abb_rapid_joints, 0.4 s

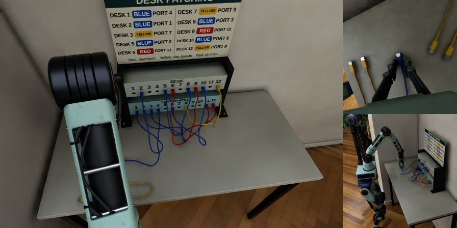R joints -14 39 5 117 39 23 -108, 435 224 24, 0 31 -95, 100 0 0, 22. Torso joints 403. Base. Camera 23 -75 820, 64 -1 -77, 1 -100 2
MoveAbsJ [-14.2,39.3,5.2,116.8,38.6,22.8,-107.5], vmax, fine, tool0;
g_MoveTo 21.6;
Set_torso [402.9];
Set_base [0.0,0.0,0.0];

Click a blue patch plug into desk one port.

MoveAbsJ [-13.9,39.6,5.5,116.8,38.8,22.1,-107.9], vmax, fine, tool0;
g_MoveTo 0.0;
Set_base [0.2,0.0,0.0];
